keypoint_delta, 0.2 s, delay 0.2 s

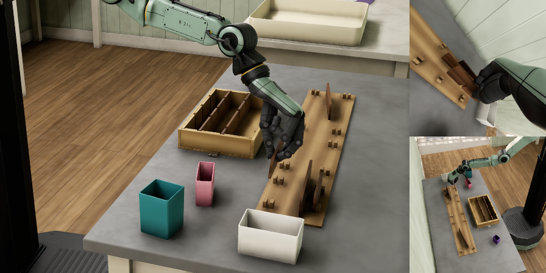R 169 630 1268, -14 94 -31, 96 5 -28, 1, tips 19 47 149, 31 67 150, 8 67 150, -14 51 67. Base. Camera 748, 1 42 91, 100 -2 0

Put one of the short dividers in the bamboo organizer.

R481496553530501488523500499t502518493i498492497m499491496r500500500 B500500500
